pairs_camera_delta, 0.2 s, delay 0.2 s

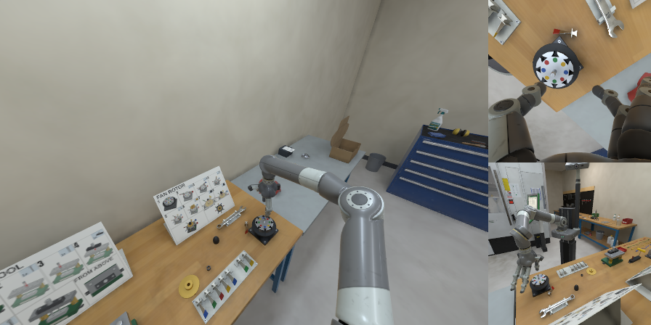R 121 243 931, 0 85 53, -5 -53 85, 87, tips 0 -56 176, 30 124 158, 0 54 178, -30 124 157. Base. Camera 878, 0 -84 -54

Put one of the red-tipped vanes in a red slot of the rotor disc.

position x=-34 y=-4 z=-13 rotation rx=+0.0 ry=+30.5 rz=+19.3 grip=-2 thumb thumb_x=+0 thumb_y=+1 thumb_z=+0 index index_x=+0 index_y=+0 index_z=+0 middle middle_x=+0 middle_y=-1 middle_z=+0 ring ring_x=+0 ring_y=+0 ring_z=+0 | base forward=+0 left=+0 turn_left=+0.0
